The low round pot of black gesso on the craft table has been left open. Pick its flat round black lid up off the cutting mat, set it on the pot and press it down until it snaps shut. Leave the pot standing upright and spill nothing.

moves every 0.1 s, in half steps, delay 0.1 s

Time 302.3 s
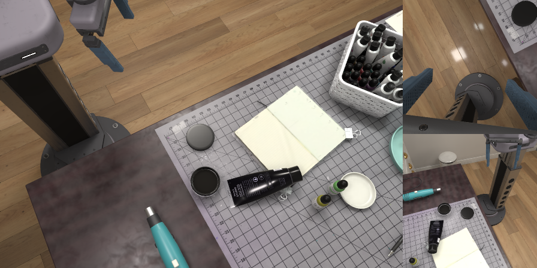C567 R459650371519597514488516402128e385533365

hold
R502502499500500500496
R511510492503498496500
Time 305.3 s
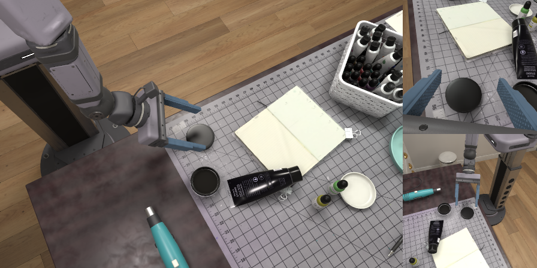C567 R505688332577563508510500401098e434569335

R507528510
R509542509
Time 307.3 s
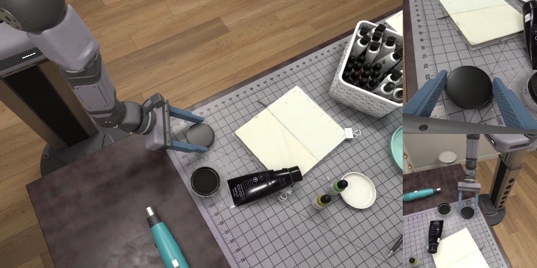C567 R507702334578562507509500400079e441583335

R500450479500502500500
R499450460500502500500
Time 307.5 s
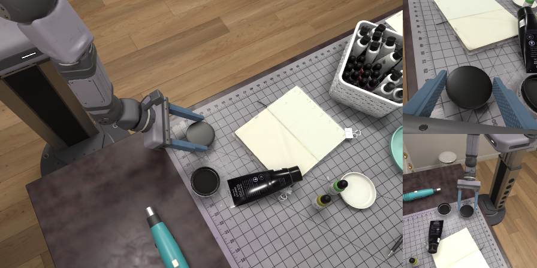C567 R507697333578563506508500400079e439579335

R498458440500504500500
R498478436
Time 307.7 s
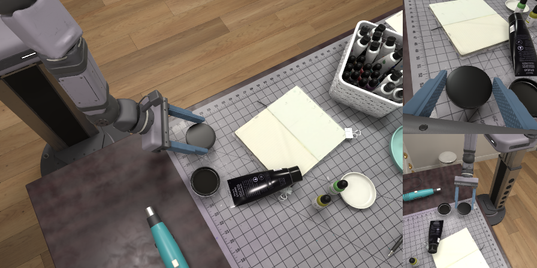C567 R507692328578562505507500400079e436574334

R499496442500502500500
R499506455
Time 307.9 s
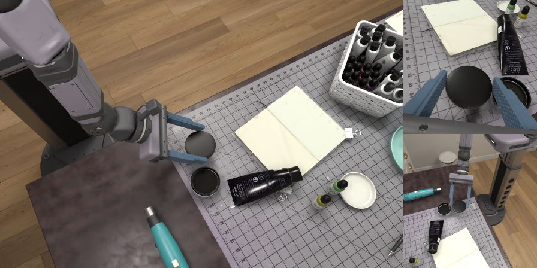C567 R506690321578562505506500400079e433572330

R499506469500502500500
R499504485
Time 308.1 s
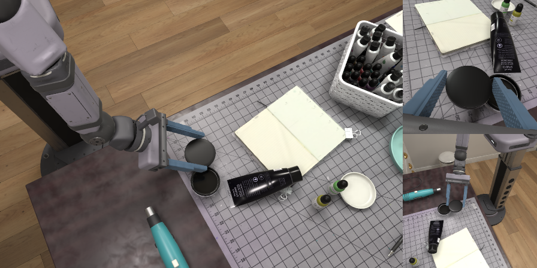C567 R506691317578563505506500400079e432574327

hold
hold
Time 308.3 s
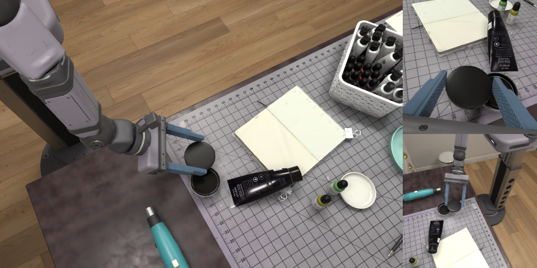C567 R506691315578563504505500400079e431574326

hold
hold
R506500477
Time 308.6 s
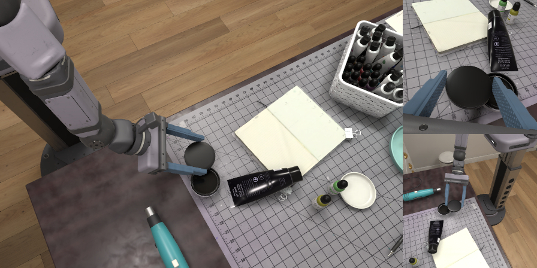C567 R506691315578563504505500400079e431574326

R512502455
R514504445
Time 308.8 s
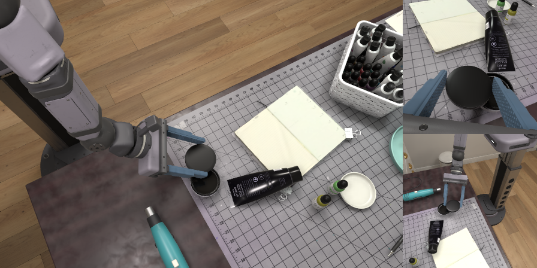C567 R507691312578562504505500400079e431575326

R513504448
R511504460
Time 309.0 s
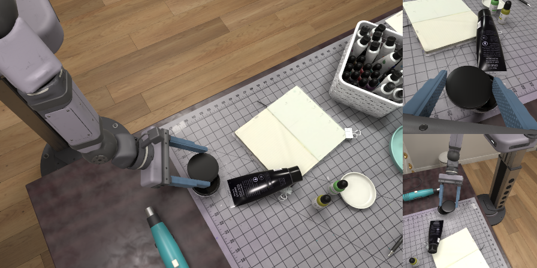C567 R508692306578562504505500400079e430577323

R507506471
R503510485
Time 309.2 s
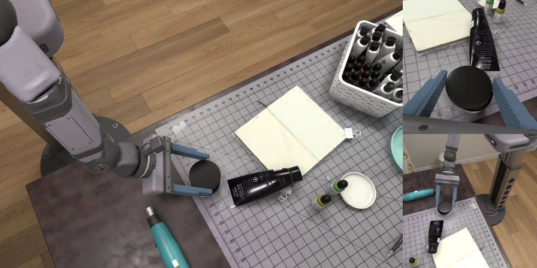C567 R510692302578562504505500400079e429578321

R501514493
R501514497
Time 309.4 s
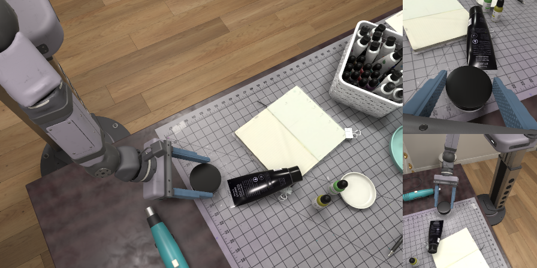C567 R510694301578563504505500400079e429580320

R500514500
R500512500
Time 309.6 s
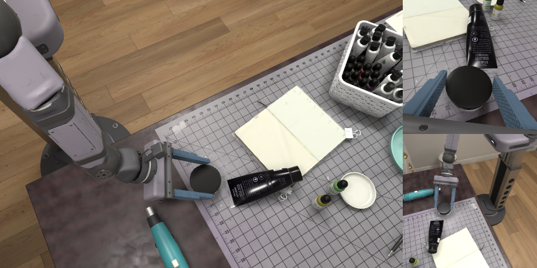C567 R510695301578563504505500400079e430581319

R502510499
R500506500
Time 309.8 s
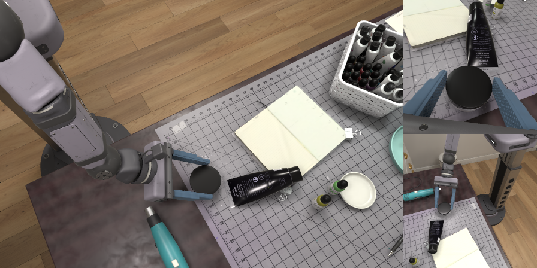C567 R510696301578562504505500400079e430583319

hold
hold
R498508501500500500512
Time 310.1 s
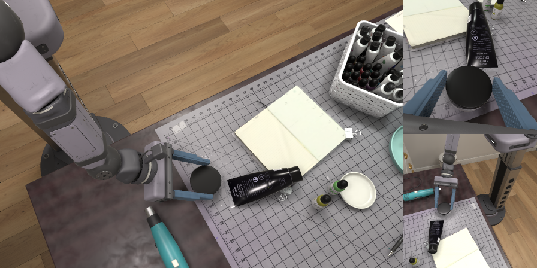C567 R510696301578562504505500400079e430583319

hold
hold
